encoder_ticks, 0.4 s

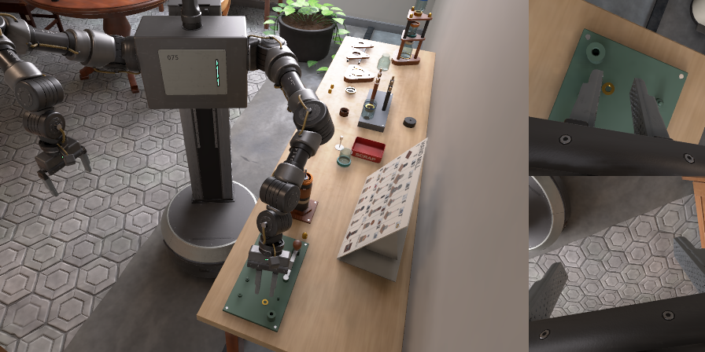R joints -47 136 40 119 -61 18 100, 459 -357 962, 0 0 -100, 83 -56 0, 110. L joints 88 19 -115 59 -40 -3 -60, 761 204 807, 48 -13 -87, -26 -97 0, 30. Torso joints 678. Base. Camera 1268 139 1764, -71 7 -70, 7 100 3
1512,3596,2504,3401,1355,2248,3190,110,3053,2259,734,2719,1589,2011,1369,30,678,0,0,2048

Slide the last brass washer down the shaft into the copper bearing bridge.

1512,3596,2504,3401,1355,2248,3189,110,3008,2244,726,2671,1626,2014,1348,30,678,0,0,2048
